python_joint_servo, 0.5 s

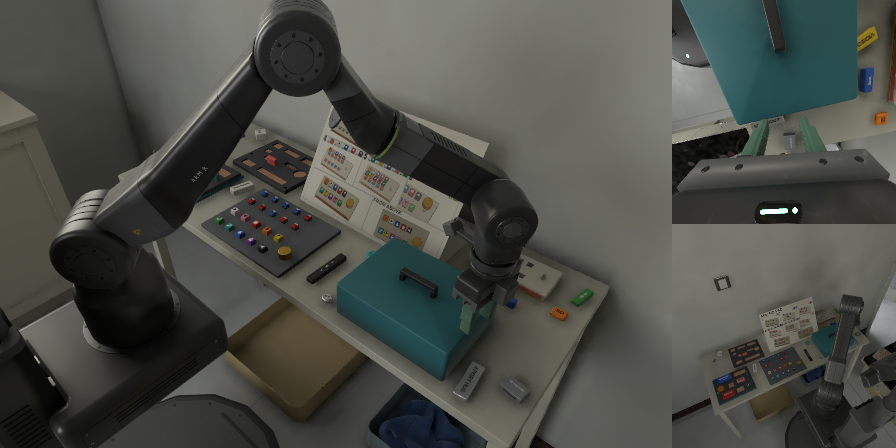R joints 43 54 67 0 59 -126, 453 -462 108, 0 0 -100, 99 -13 0, 43. Torso joints 450. Base. Camera -116 -669 759, 57 54 -62, 68 -73 -1
arm.servo_j([0.758, 0.948, 1.166, 0.001, 1.031, -2.195])
arm.gripper.move(0.043)
torso.move(0.450)
base.move(0.000, 0.000, 0.000)

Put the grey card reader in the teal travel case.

arm.servo_j([0.865, 1.146, 0.886, 0.004, 1.111, -2.289])
